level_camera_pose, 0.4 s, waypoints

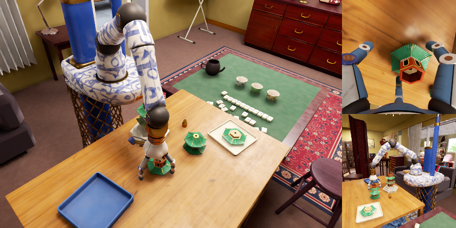R -25 734 547, -3 100 -4, 67 5 74, 123, tips 0 -69 147, 61 36 146, -60 34 147. Base. Camera 757, 3 64 76, 100 -5 0
R494683387497600496567505574123t500500500i500500500m500500500 B500500500

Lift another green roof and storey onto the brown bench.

R491656389498600498564503577127t500497500i501500500m499502500
